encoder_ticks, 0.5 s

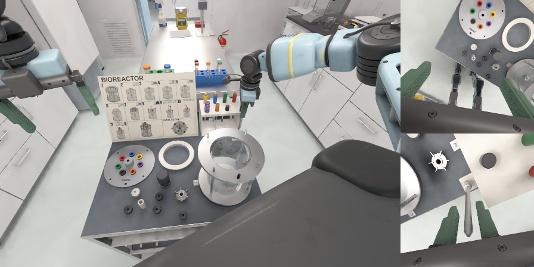R joints -51 132 44 76 112 -64 -40, 552 -434 168, 0 0 -100, 83 -55 0, 28. L joints 116 23 -72 85 -85 110 -116, 511 107 388, 0 0 -100, 0 -100 0, 110. Torso joints 462. Base. Head -26 47. Camera 150 -35 618, 61 -30 -74, -44 -90 0
1471,3545,2546,2907,3325,1317,1594,28,3370,2304,1224,3016,1078,3304,733,110,462,0,0,2048,1748,2586

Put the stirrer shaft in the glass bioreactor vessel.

1468,3545,2546,2906,3325,1320,1594,0,3370,2304,1224,3016,1078,3304,733,110,462,0,0,2048,1748,2586
